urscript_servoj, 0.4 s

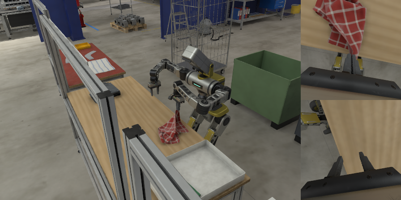R joints 84 95 -76 132 -84 95 -47, 283 -365 917, 0 0 -100, 99 -11 0, 50. L joints 95 17 -80 115 -81 99 -88, 317 9 958, 0 0 -100, -11 -99 0, 2. Torso joints 339. Base. Camera 1315 1222 1977, -45 -73 -51, -83 55 -6
servoj([1.4620, 1.6663, -1.3317, 2.3025, -1.4741, 1.6632, -0.8164]) # right
rq_move(139) # right
servoj([1.6518, 0.3041, -1.3894, 2.0029, -1.4128, 1.7266, -1.5292]) # left
rq_move(250) # left
set_torso([0.339])
set_base([0.000, 0.000, 0.0000])

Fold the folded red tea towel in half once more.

servoj([1.4569, 1.6733, -1.3367, 2.2966, -1.4804, 1.6558, -0.8304]) # right
servoj([1.6601, 0.1454, -1.4198, 1.8905, -1.4349, 1.6989, -1.4873]) # left
rq_move(245) # left
set_torso([0.341])
set_base([0.000, 0.000, 0.0004])
